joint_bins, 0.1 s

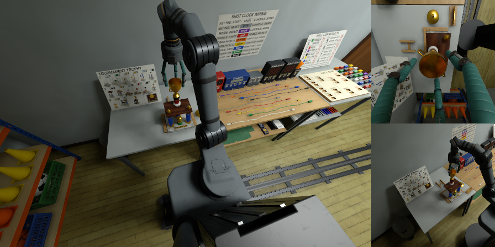R joints 8 -17 21 68 -35 110 -158, 582 35 1116, 0 1 -100, -76 -65 -1, 90. Torso joints 742. Base. Head -17 56. Camera 8 148 1564, 53 -16 -83, -29 -96 0

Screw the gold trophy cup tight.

128 128 128 127 128 129 127 180 128 128 128 128 128 128
